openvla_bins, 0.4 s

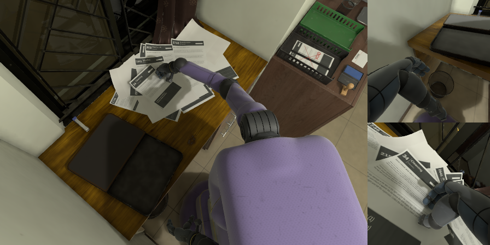R -114 -255 1310, -6 40 91, -80 -57 19, 24, tips 16 16 106, 26 56 107, 7 56 107. L -11 430 1017, 3 -22 98, 95 -29 -9, 83, tips 17 11 104, 26 -92 107, 7 -92 107. Camera 1124, 6 -40 -92

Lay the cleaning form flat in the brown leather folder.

128 128 128 128 128 128 11 128 128 128 128 123 127 128 123 127 128 128 128 128 128 128 255 128 128 128 128 128 128 128 128 128
